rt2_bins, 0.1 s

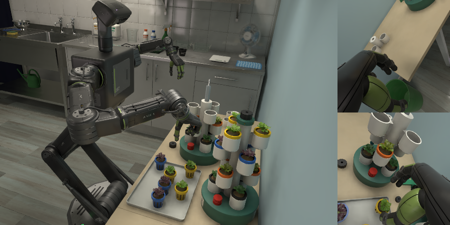R 457 -157 204, -12 9 -99, 53 85 1, 63, tips 15 8 124, 24 86 125, 6 86 125, -10 40 66, -22 39 59. L 204 538 212, 0 0 -100, -86 50 0, 62, tips 15 -9 125, 24 -85 125, 6 -85 125, -10 -40 66, -21 -39 59. Base. Camera 649 -1027 734, -26 86 -44, 95 32 6

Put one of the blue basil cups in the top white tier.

0 111 129 118 126 122 136 87 128 128 128 128 128 128 128 128 128 128 128 128 128 128 128 128 128 128 128 128 128 91 128 128 128 128 128 128 128 128 128 128 128 128 128 128 128 128 128 128
